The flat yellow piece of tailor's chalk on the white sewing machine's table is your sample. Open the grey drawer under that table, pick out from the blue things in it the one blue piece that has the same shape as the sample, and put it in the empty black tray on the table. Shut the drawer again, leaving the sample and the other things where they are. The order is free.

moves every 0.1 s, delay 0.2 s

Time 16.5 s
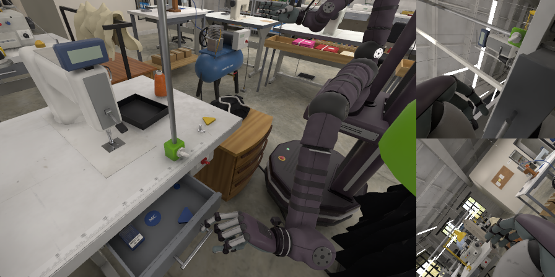C541 R572525518405495469470489595114t515476637i521609641m504609641r487610636l472611618e702480523 L505626297412545486547583471035t515494640i515422640m506465580r491468570l477468562e586569363

L498476505510483488500
L497476504510482488500
L497476504510482488500
L497476504510482488500
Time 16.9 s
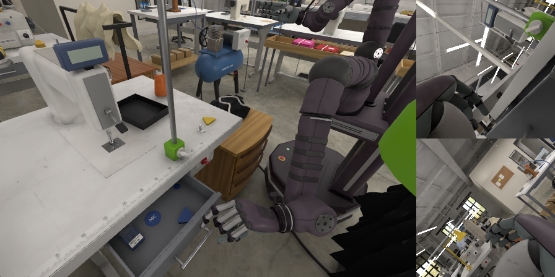C541 R572525518405495469470489595114t515476637i521609641m504609641r487610636l472611618e702480523 L506618298423558475562578491035t515494640i515422640m506465580r491468570l477468562e581547371

L496476504510482488500
L495478505510483488500
L493480506510484488500
L490484508510485486500
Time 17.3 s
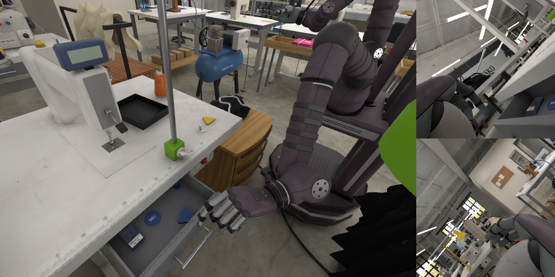C541 R572525518405495469470489595114t515476637i521609641m504609641r487610636l472611618e702480523 L505612299438572468572568514035t515494640i515422640m506465580r491468570l477468562e581530380

L487487509510485485500
L484490511510487484500
L483495512509489484500
L481499513509491484500
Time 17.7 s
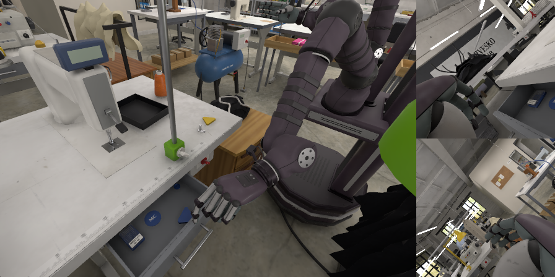C541 R572525518405495469470489595114t515476637i521609641m504609641r487610636l472611618e702480523 L502607301457584467577553535035t515494640i515422640m506465580r491468570l477468562e583519388

L480503514509492484500
L478505516509494484500
L477508517509495484500
L476511517509496484500
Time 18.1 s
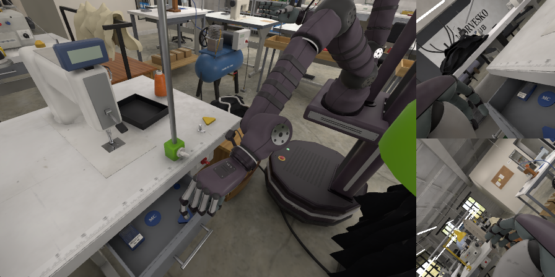C541 R572525518405495469470489595114t515476637i521609641m504609641r487610636l472611618e702480523 L497608306478594474581533548035t515494640i515422640m506465580r491468570l477468562e581517393

L475513517509497484500
L477513515508498486500
L482510512506499489500
L489507508504500493500
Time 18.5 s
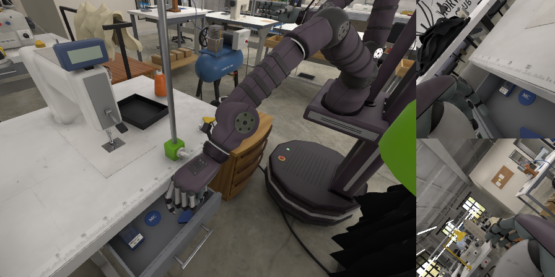C541 R572525519405495469470489595114t515476637i521609641m504609641r487610636l472611618e702480523 L489613313498599483583511554035t515494640i515422640m506465580r491468570l477468562e578523391

L495503505
L499500502501500499500
L501499501
hold
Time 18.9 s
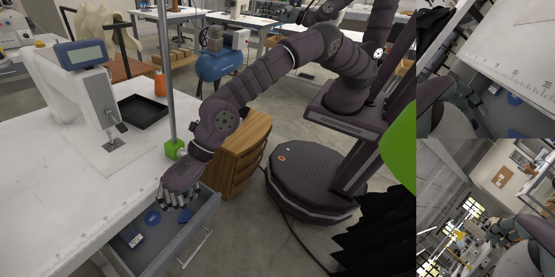C541 R572525518405495469470489595114t515476637i521609641m504609641r487610636l472611618e703480523 L485616316507599487584502555035t515494640i515422640m506465580r491468570l477468562e576531388

hold
L502509500
L502521500
L503533500500499500500
L503536499
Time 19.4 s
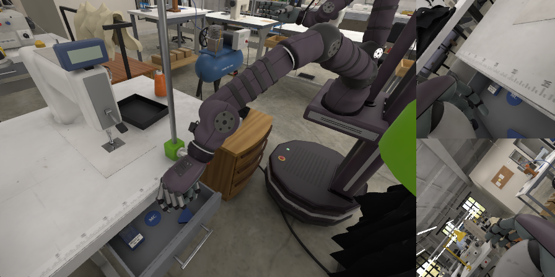C541 R572525519405495469470489595114t515476637i521609641m504609641r487610636l472611618e703480523 L485617316507599488584501555035t515494640i515422640m506465580r491468570l477468562e575532387

L503533499
L503526499
L502519499
L502515500
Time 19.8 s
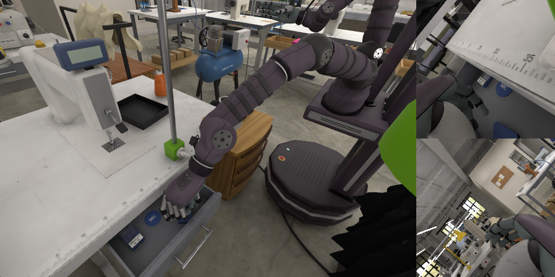C541 R572525518405495469470489595114t515476637i521609641m504609641r487610636l472611618e703480523 L486630316507599488583501556035t515494640i515422640m506465580r491468570l477468562e573538387

hold
L501503501
Lt501500500
hold
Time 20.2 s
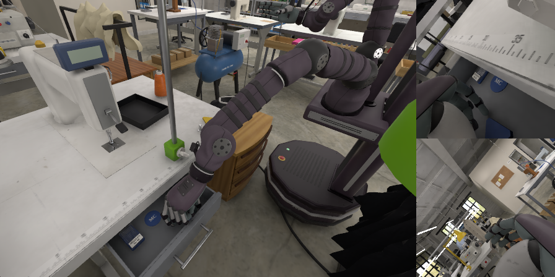C541 R572525519405495469470489595114t515476637i521609641m504609641r487610636l472611618e703480523 L486634316507599488583501556035t514494639i515422640m506465580r491468570l477468562e572541387

hold
L501501500t501496500i500505500
hold
Li500505500
Li500505500
Li500505500
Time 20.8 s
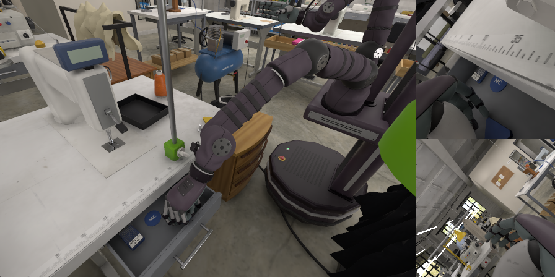C541 R572525519405495469470489595114t515476637i521609641m504609641r487610636l472611618e702480523 L486634316507599488583501556032t514493639i515426640m506465580r491468570l477468562e572541387

Lt501501500i500505500
Li500505500
Li500505500
Li500505500
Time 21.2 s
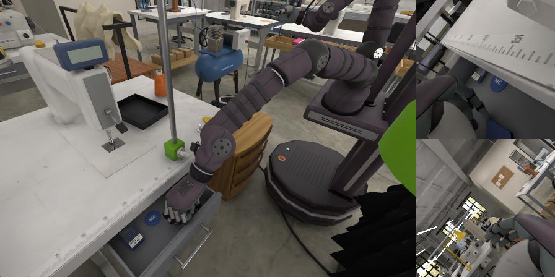C541 R572525519405495469470489595114t515476637i521609641m504609641r487610636l472611618e702480523 L486634316507599488583501556029t514492639i515432640m506465580r491468570l477468562e572541387

Lt501502500i501505500
Lt501499500i501502499
Lm500500498r500500498l500500498
Lm500500497r500500497
Lm500500497l500499497
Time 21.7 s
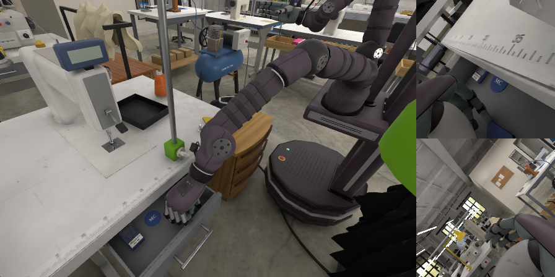C541 R572525519405495469470489595114t515476637i521609641m504609641r487610636l472611618e702480523 L486634315507599488583501556028t515494639i515436640m506465580r491468570l477468562e572541387

Lt501498500m500500497r500500498
hold
hold
hold
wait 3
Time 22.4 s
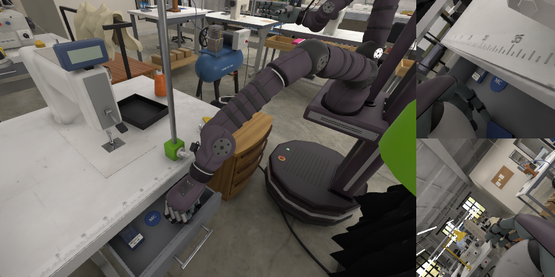C541 R572525519405495469470489595114t515476637i521609641m504609641r487610636l472611618e702480523 L486634316507599488583501556027t515493639i515435640m506465575r491468566l477467559e572541387

L501500501
L501495501
L501489501
L500480501
L500471501
L500461502
L500454503
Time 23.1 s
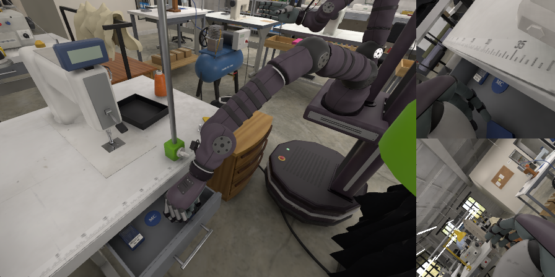C541 R572525518405495469470489595114t515476637i521609641m504609641r487610636l472611618e702480523 L486632316507599488583501556027t515492639i515435640m506465575r491468566l477467559e572539388

L500456503
L500465502
L501479501
hold
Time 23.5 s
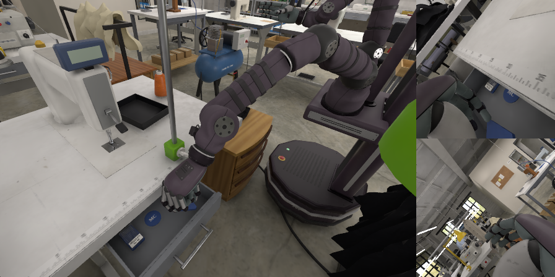C541 R572525519405495469470489595114t515476637i521609641m504609641r487610636l472611618e703480523 L486618317506599487583502556027t515492639i515435640m506465575r491468566l477467559e575532388

hold
hold
hold
L504496505501500499500
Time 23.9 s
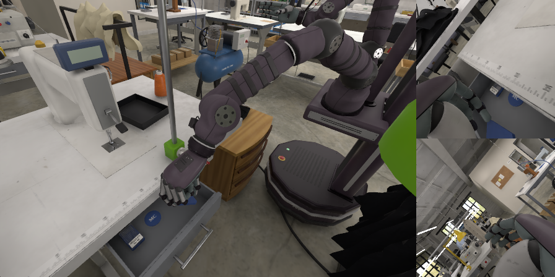C541 R572525518405495469470489595114t515476637i521609641m504609641r487610636l472611618e702480523 L486613317507599488583501556027t515492639i515435640m506465575r491468566l477467559e576529389

L507493510502501498500
L512489518503502497500
L517486524504502496500
L522481532505503495500
L527478538507504493500
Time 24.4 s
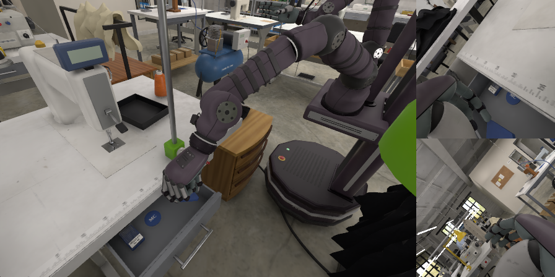C541 R572525518405495469470489595114t515476637i521609641m504609641r487610636l472611618e703480523 L488612320509599489584499555027t515492639i515435640m506465575r491468566l477467559e577526389

L530475544508505492500e526462508
L532474548508505491500e528463508
L529472551507506491500
L525470553506508491500
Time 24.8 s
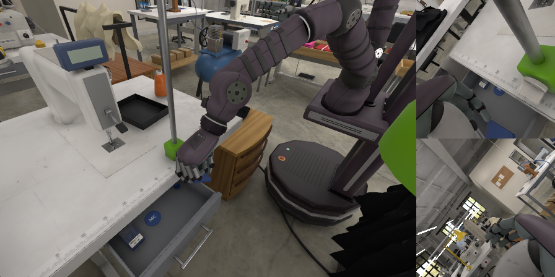C541 R572525519405495469470489595114t515476637i521609641m504609641r487610636l472611618e702480523 L497605332515599495586489551027t515492639i515435640m506465575r491468566l477467559e584514393

L515468556504512492500
L507467556501515492500
L494468554497517493500
L484470550494519494500
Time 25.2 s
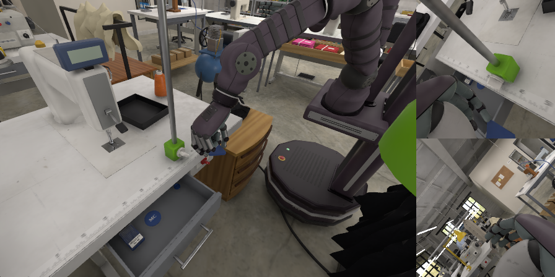C541 R572525519405495469470489595114t515476637i521609641m504609641r487610636l472611618e703480523 L506595349525597500588478542027t515492639i515435640m506465575r491468566l477467559e594502397

L475473544492519496500
L468476540491520498500
L463480536490520499500
L458485536490520501500
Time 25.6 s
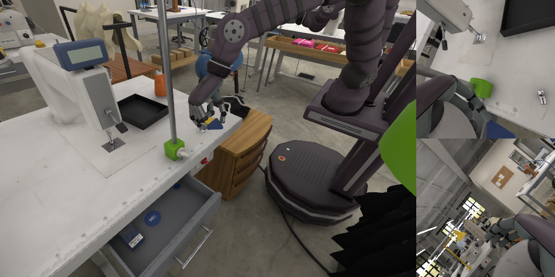C541 R572525519405495469470489595114t515476637i521609641m504609641r487610636l472611618e702480523 L503585367530595488593473523027t515492639i515435640m506465575r491468566l477467559e596498402

L454490536491520502500
L451495537492519504500
L450501537493518506500
L449506537494517508500
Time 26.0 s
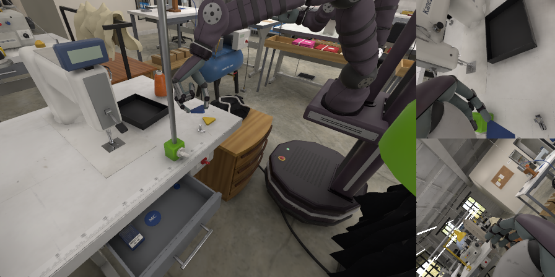C541 R572525519405495469470489595114t515476637i521609641m504609641r487610636l472611618e703480523 L488579379525592470597475503027t515492639i515435640m506465575r491468566l477467559e590501406

L450511536496516509500
L451515536497515509500
L452517536498514510500e475529510
L453518536498514510500
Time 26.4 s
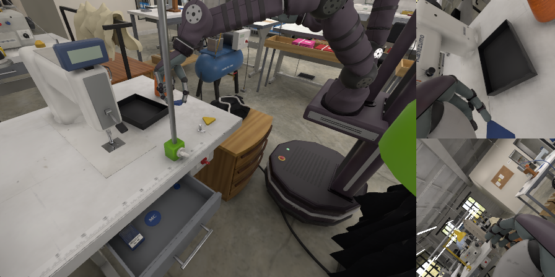C541 R572525519405495469470489595114t515476637i521609641m504609641r487610636l472611618e703480523 L470581391511591460597482485027t515492639i515435640m506465575r491468566l477467559e581509412

L455518534498513510500
L457518533498513510500
L462515529498511509500
L469513524499510507500
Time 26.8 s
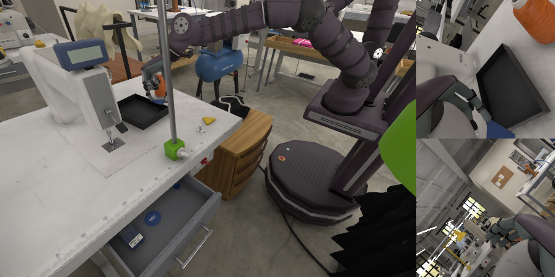C541 R572525519405495469470489595114t515476637i521609641m504609641r487610636l472611618e703480523 L453588404494590458595492469027t515492639i515435640m506465575r491468566l477467559e572520416

L477509518499507506500
L484506512500505504500
L491503508500503503500
hold
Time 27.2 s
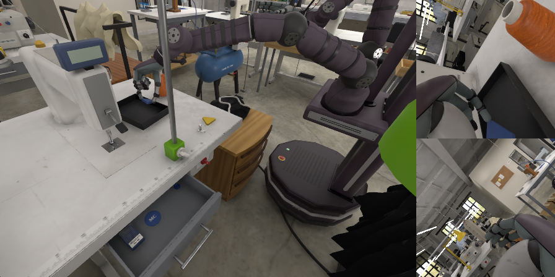C541 R572525519405495469470489595114t515476637i521609641m504609641r487610636l472611618e703480523 L441593414481589458591499458027t515492639i515435640m506465575r491468566l477467559e566531420

hold
hold
L501498500
hold
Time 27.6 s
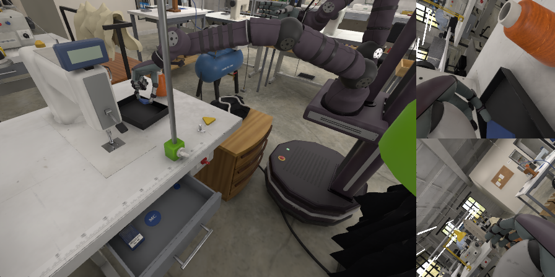C541 R572525518405495469470489595114t515476637i521609641m504609641r487610636l472611618e703480523 L438594416478588458589501455027t515492639i515435640m506465575r491468566l477467559e565533421

hold
hold
L501508500
L501517500
L501522500
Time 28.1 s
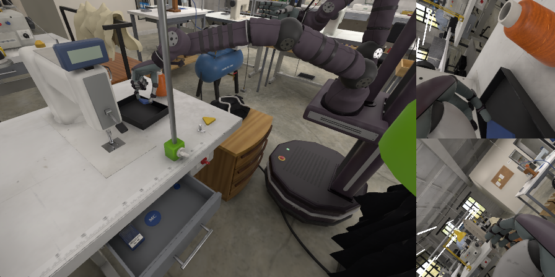C541 R572525519405495469470489595114t515476637i521609641m504609641r487610636l472611618e703480523 L438594416478588458589501455027t515492639i515435640m506465575r491468566l477467559e564534421

L501519500
L502515501
L502513501
L502512501
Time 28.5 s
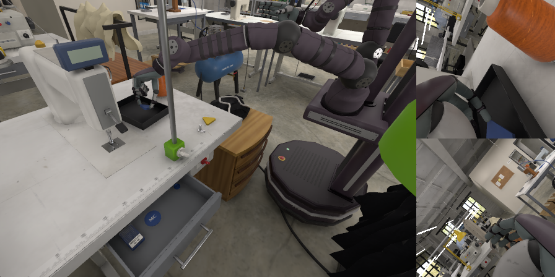C541 R572525519405495469470489595114t515476637i521609641m504609641r487610636l472611618e703480523 L438601415478588458589501455027t515492639i515435640m506465575r491468566l477467559e564536422

L501511500
L501507500
Li499500500r500499499
Li500502500
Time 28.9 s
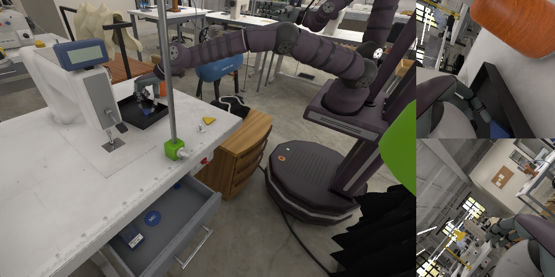C541 R572525519405495469470489595114t515476637i521609641m504609641r487610636l472611618e703480523 L438606416478588458589501455026t515492639i516436640m506465575r491468566l477467559e563537422

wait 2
Li500501500
hold
Lt500501500i500499500
Lt500503500i500496500
Lt500506500i500494500
Lt500507500i500487500m500500502r500501502l500501502
Lt501507500i500490500m500500504r500501503
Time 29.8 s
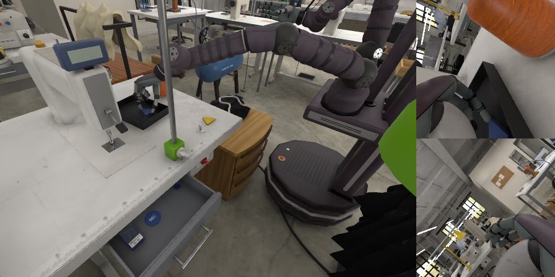C541 R572525519405495469470489595114t515476637i521609641m504609641r487610636l472611618e703480523 L438606416478588458589501455028t515493639i515434640m506465575r491467565l477467559e563537422

Lt501505500r500501504l500501503
Lt501504500m500500503
Lt501502500
Lr500500501
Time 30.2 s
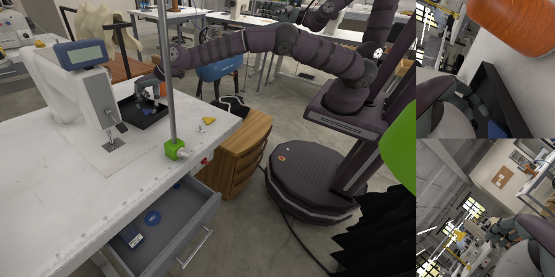C541 R572525519405495469470489595114t515476637i521609641m504609641r487610636l472611618e703480523 L438607416478588458589501455042t514501639i515423640m506465579r491468569l478468562e563537422

hold
Lt502499501
hold
Lt502498501
hold
L501498500t502498500
L501490500
L502478499t502498499
L508465493500503503500t500498499
L518458485501506507500t499496500
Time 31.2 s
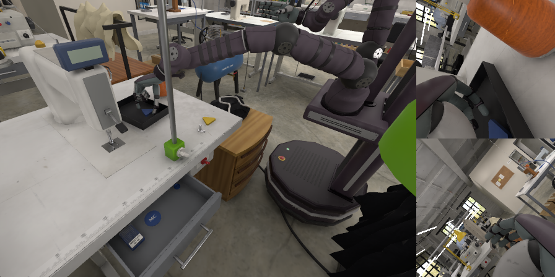C541 R572525519405495469470489595114t515476637i521609641m504609641r487610636l472611618e703480523 L438606416479588458589501455041t516500640i515423640m506465580r491468570l478468562e563537422

L530461474502509511500t498495500
L540468465503512514500
L547475460504514516500
L549478457505515517500e546455465
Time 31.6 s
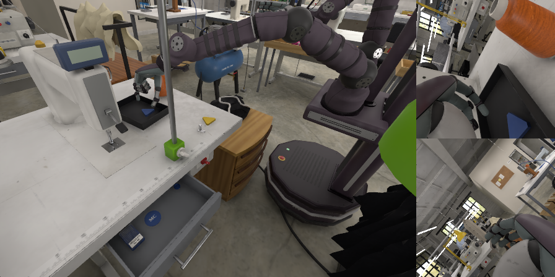C541 R572525518405495469470489595114t515476637i521609641m504609641r487610636l472611618e703480523 L442594411470587461586507450037t516496640i515422640m506465580r491468570l478468562e570523417

L549478457505515517500e544466463
L549479458504515517500e541475464
L549479459504515517500
L549480458504515517500
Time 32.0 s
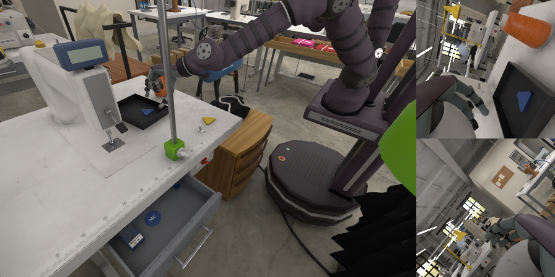C541 R572525518405495469470489595114t515476637i521609641m504609641r487610636l472611618e703480523 L455585396448580472574526438035t515494639i515422640m506465580r491468570l478468562e585506405

L550483456505515516500
L551487454506514516500
L552495452506511514500
L552502451507508512500
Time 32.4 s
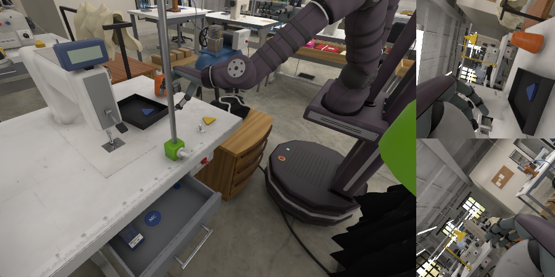C541 R572525519405495469470489595114t515476637i521609641m504609641r487610636l472611618e703480523 L470577382429569486555543428035t515494639i515422640m506465580r491468570l478468562e597500395

L550511452507504509500
L549519454508501507500
L545528457508497504500
L543535459509494501500
